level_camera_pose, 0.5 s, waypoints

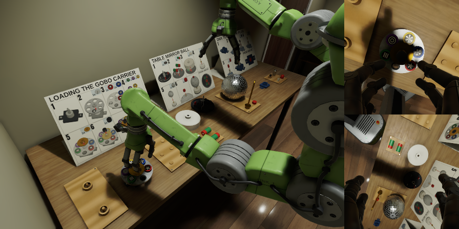R 201 330 833, -2 100 -1, -91 -1 41, 126, tips 18 -74 147, 18 74 147, -18 74 147, -18 -74 147. L -104 584 495, -2 100 1, 44 0 90, 55, tips 19 35 147, 18 -36 146, -18 -35 146, -18 35 147. Base. Camera 699, 1 61 79, 100 -2 0
R550583458498600499409499541126t500500500i500500500m500500500r500500500 L474646374498600501544500590055t500500500i500500500m500500500r500500500 B500500500

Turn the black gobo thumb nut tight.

R551582458498600499409499541126 L483631367486599510544497590055
